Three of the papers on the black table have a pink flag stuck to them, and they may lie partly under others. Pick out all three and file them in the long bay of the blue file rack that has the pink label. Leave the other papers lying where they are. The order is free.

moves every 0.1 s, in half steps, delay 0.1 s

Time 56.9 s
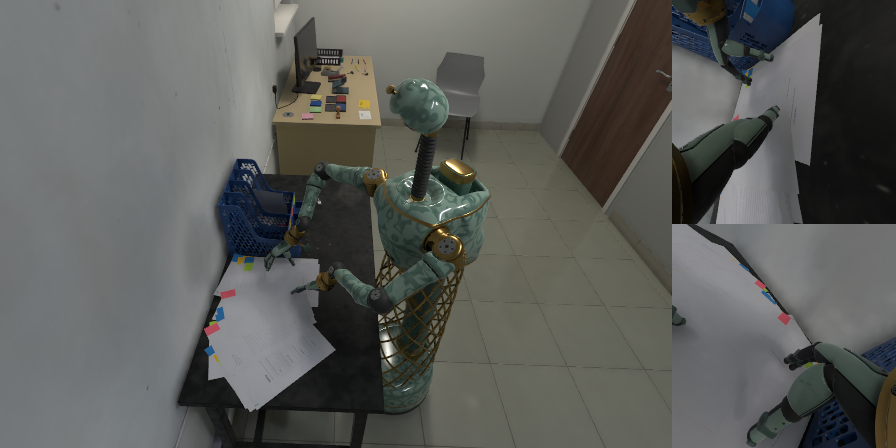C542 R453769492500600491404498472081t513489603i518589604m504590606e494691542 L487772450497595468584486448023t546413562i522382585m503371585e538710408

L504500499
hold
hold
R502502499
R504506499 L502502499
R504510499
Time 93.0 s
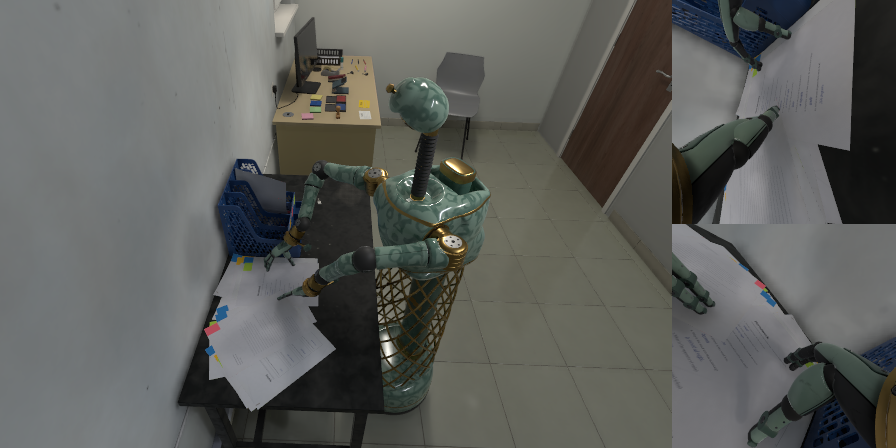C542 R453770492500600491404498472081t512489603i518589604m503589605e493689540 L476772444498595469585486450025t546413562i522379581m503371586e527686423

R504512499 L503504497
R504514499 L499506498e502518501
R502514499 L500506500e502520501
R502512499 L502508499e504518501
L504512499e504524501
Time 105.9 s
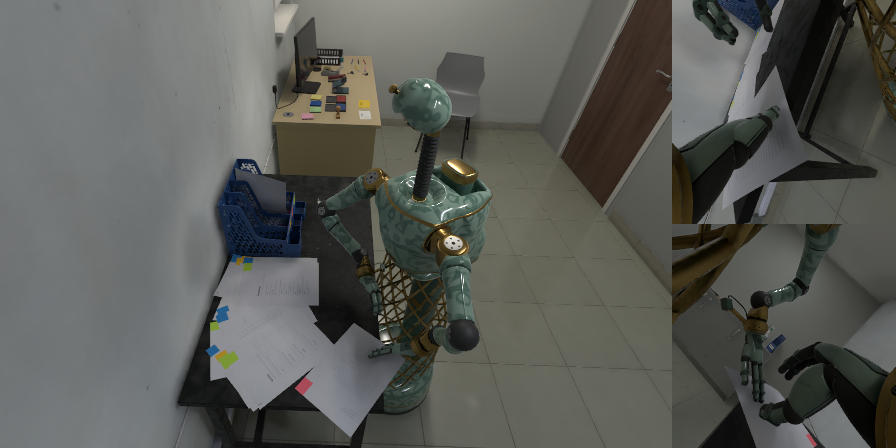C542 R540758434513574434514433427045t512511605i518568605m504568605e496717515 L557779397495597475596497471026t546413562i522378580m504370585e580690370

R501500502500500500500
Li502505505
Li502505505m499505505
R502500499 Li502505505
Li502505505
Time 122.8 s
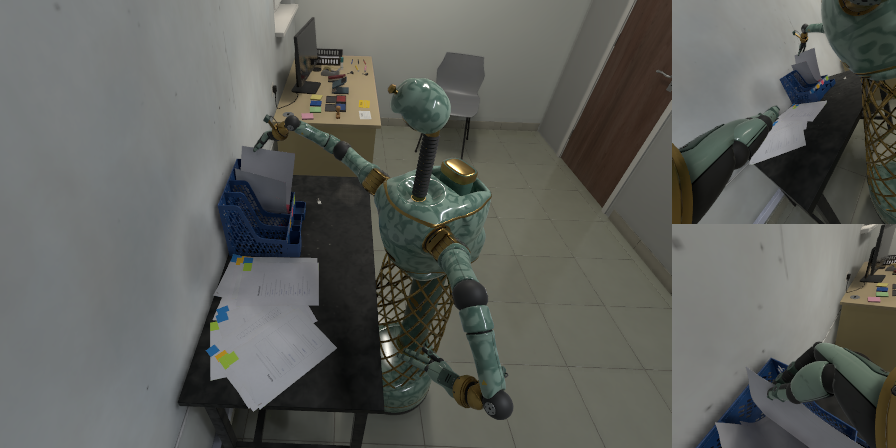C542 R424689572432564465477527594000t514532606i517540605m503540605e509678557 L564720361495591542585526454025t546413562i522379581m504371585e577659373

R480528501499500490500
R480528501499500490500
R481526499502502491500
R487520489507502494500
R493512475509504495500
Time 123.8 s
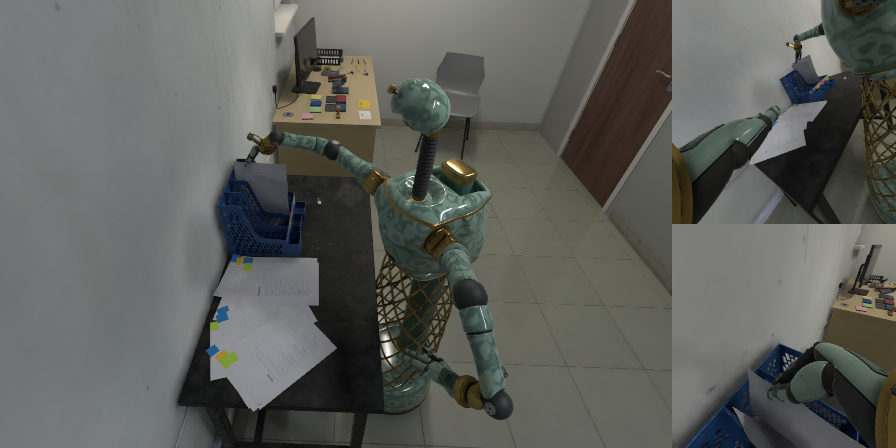C542 R417699561438576480486514598000t514532606i517540605m503540605e502675551 L565720361495591542585526454025t546413562i522379581m504371585e577659373

R503500464513504501500
R504500476508502500500
R505500486506502498500
hold
hold
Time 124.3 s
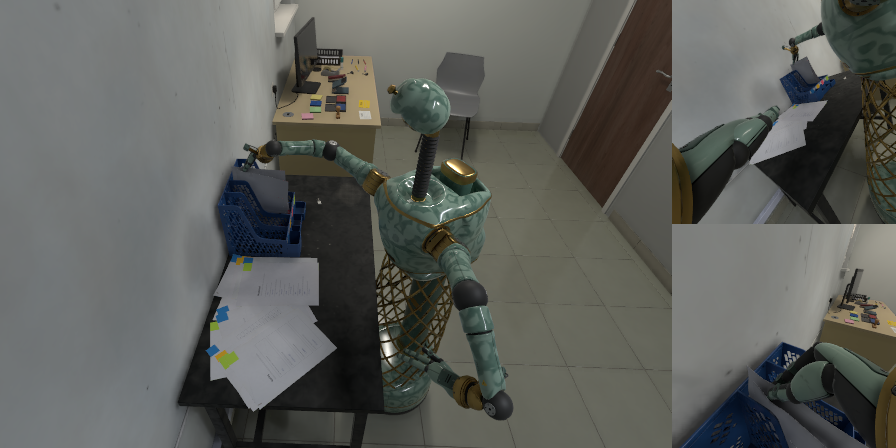C542 R417699554438578490489504599000t514532606i517540605m503540605e500674550 L565720361495591542585526454025t546413562i522379581m504371585e577659373

R502498499
hold
hold
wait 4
Rt500514496i500495498m501498499
Rt499508498i501501500m501502500
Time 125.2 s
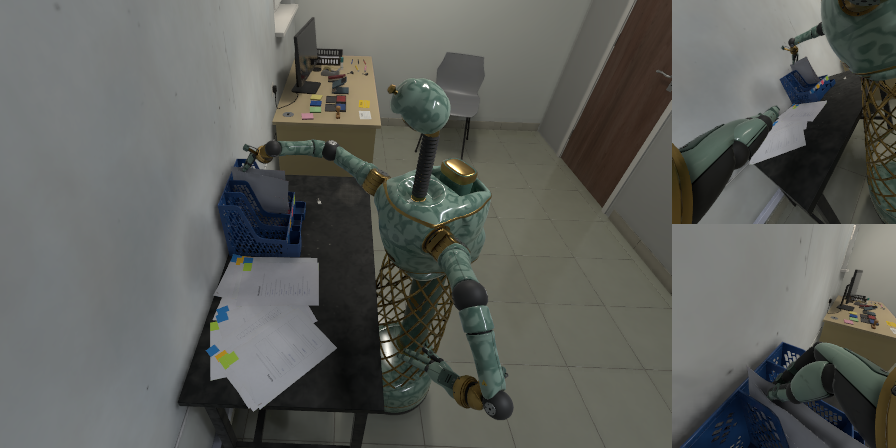C542 R416699554438578490489504599000t514532606i517540605m503540605e500674549 L565720361495591542585526454025t546413562i522379581m504371585e577659373

Rt499501498i501508501m501507500
Rt499499498i501509501m500508500
Rt499498498i501510500m500508500
Ri500508499m500504500
Ri500503500
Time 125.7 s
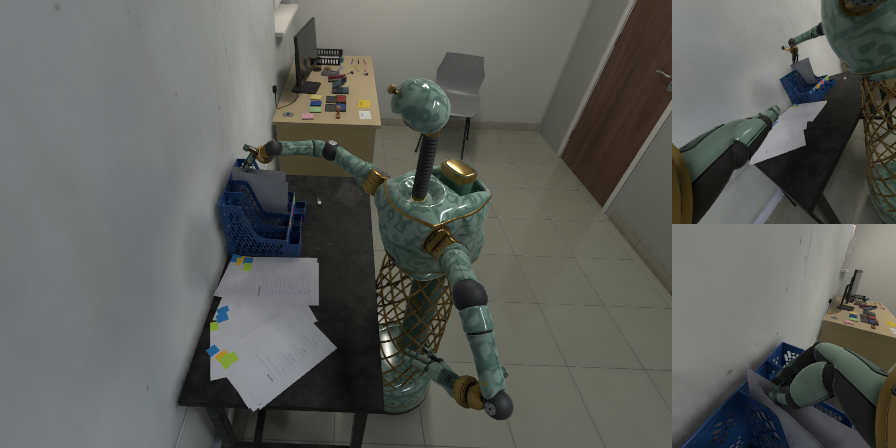C542 R416699554438578490489504599005t513531604i518548605m503549605e500674549 L565720361495591542585526454025t546413562i522379581m504371585e577659373

hold
Rt500497500i500501500m500503500
hold
Rm500502500
hold
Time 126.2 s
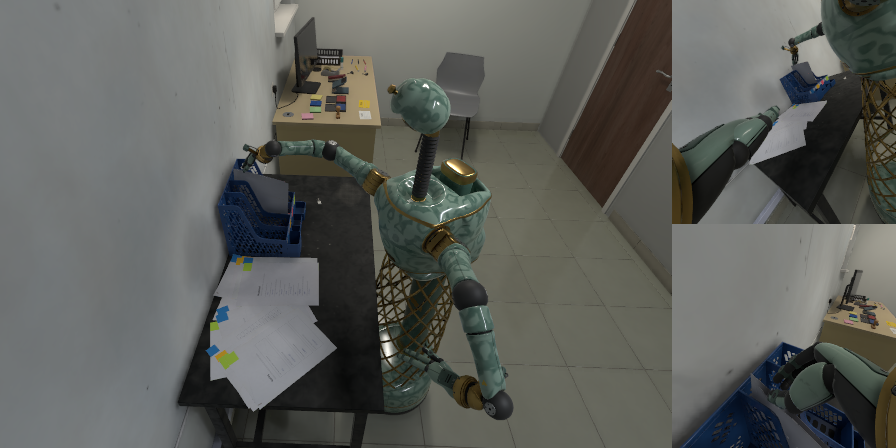C542 R416699554438578490489504599012t512527604i518551605m503552605e500674549 L565720361495591542585526454025t546413562i522379581m504371585e577659373

Rt500496500i500504500m500503500
hold
hold
hold
R506494500t500497500i500503500m500503500
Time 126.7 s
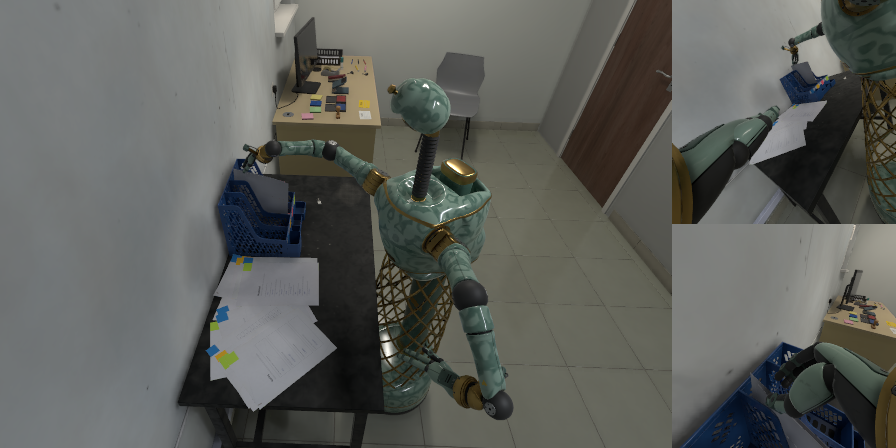C542 R416699554438578490489504599019t512524604i518555605m503555605e500674549 L565720361495591542585526454025t546413562i522379581m504371585e577659373

R511484501500498500500m500503500
R515468502500496500500t500495500i500504500m500505500
R520454505500494500500i500503500
R524448506500494500500t500495500i500505500m500505500
R526446503500494500500m500503500
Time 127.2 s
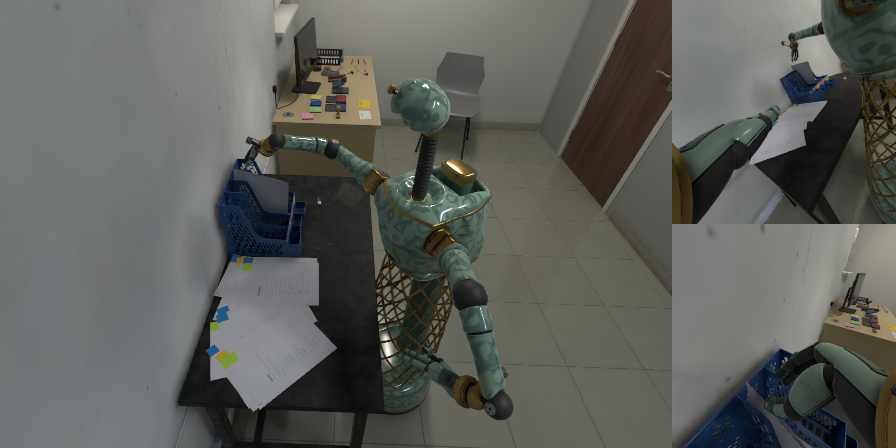C542 R420691555439578487485504599028t512519604i518559605m503560605e502673551 L565720361495591542585526454025t546413562i522379581m504371585e577659373

R528454490501490502500t500492500i500508500m500508500
R537466469500484506500t501492500i500508500m500508500
R548478446501478510500t501493500m500507500
R557490425499472513500t500488500i500512500m500512500
R557496421499470511500t500494500i500506500m500506500
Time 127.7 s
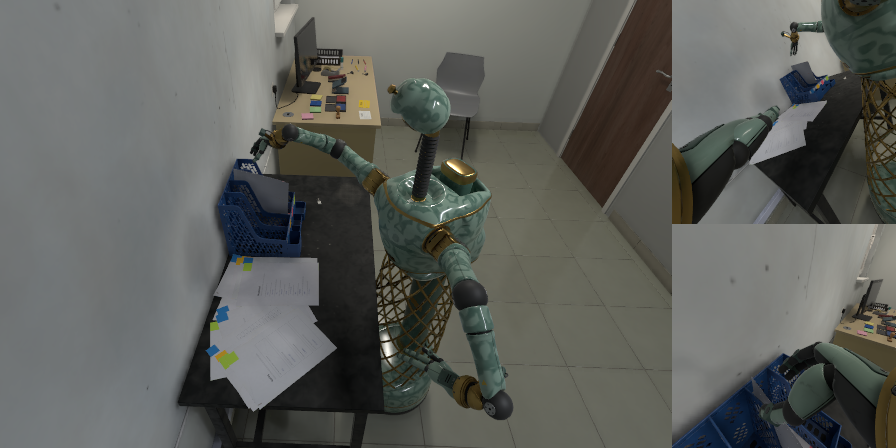C542 R431681543436574477468502595050t513508604i518571605m503571605e509677556 L565720361495591542585526454025t546413562i522379581m504371585e577659373

R553496426501472510500t500488500i500512500m500511500
R540498442500478508500t500496500i500503500m500504500
R527500462497484505500t500489500i500510500m500511500
R516502481498490501500t500490499i500508499m500510500
R507502494i500508499
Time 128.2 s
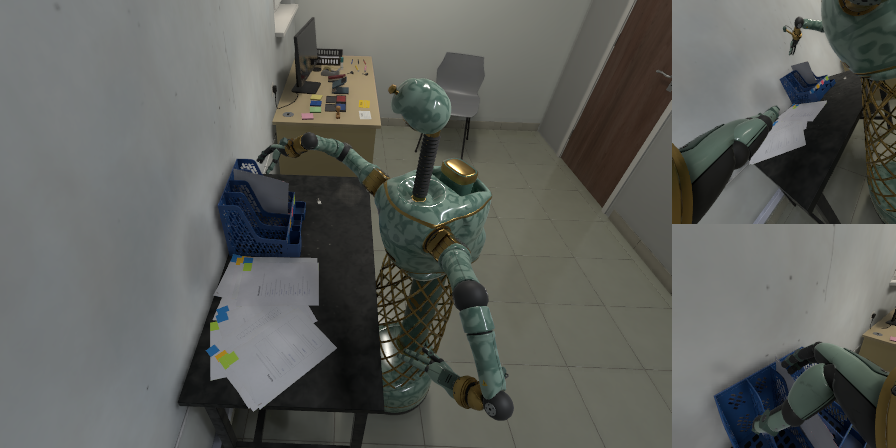C542 R441680530437569465451499587080t512494604i518586605m503585606e512681559 L565720361495591542585526454025t546413562i522379581m504371585e577659373

hold
hold
hold
hold
hold
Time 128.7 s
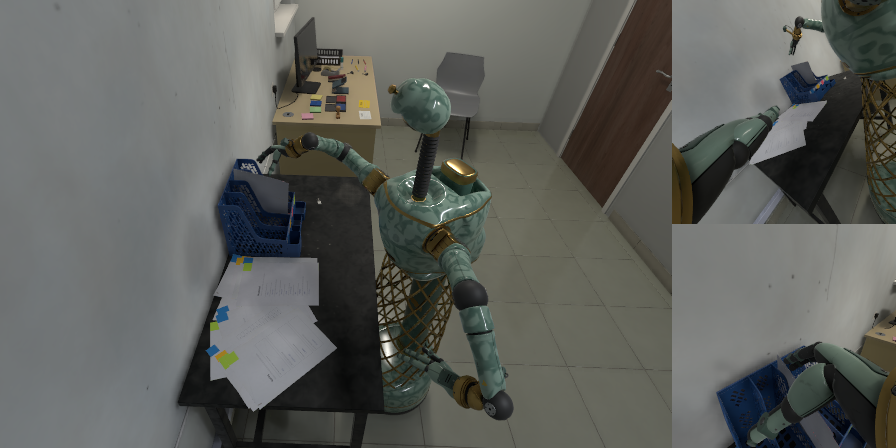C542 R441680529437570465451500587081t513490603i518589604m503589605e512681559 L565720361495591542585526454025t546413562i522379581m504371585e577659373

hold
hold
hold
hold
hold
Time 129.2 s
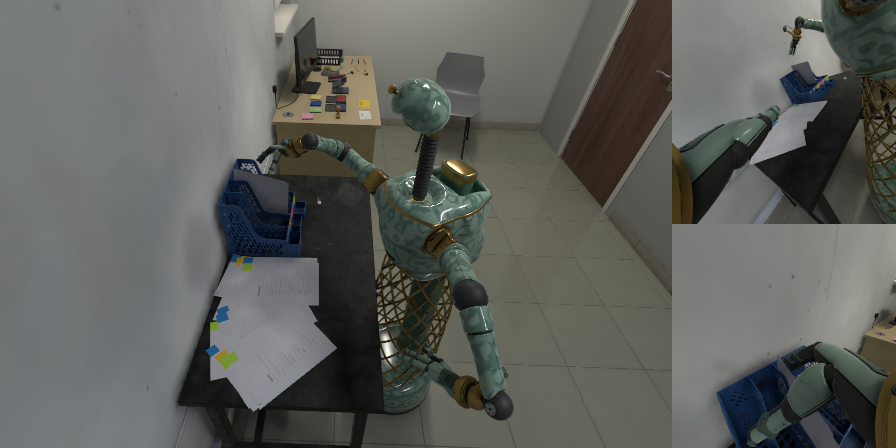C542 R441680529437570465451500587081t513490603i518589604m503589605e512681559 L565720361495591542585526454025t546413562i522379581m504371585e577659373

done
